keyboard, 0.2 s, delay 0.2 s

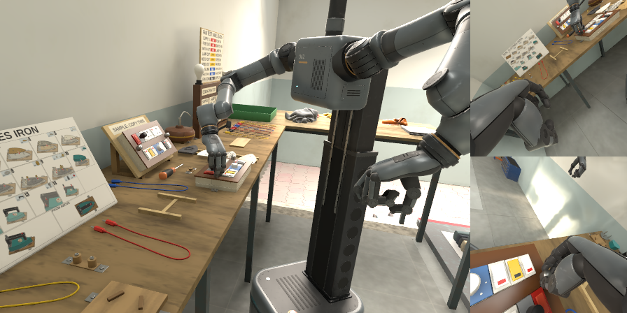R -42 395 1066, 0 100 1, 35 1 -94, 10, tips 16 31 123, 24 56 125, 6 58 124, -13 41 58. L 296 262 534, 0 100 1, 95 1 -32, 11, tips 17 -27 108, 26 -66 109, 6 -44 75, -13 -40 67. Base. Camera 463, 2 30 95, 100 -6 0

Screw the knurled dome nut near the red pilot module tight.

R> e22 x10
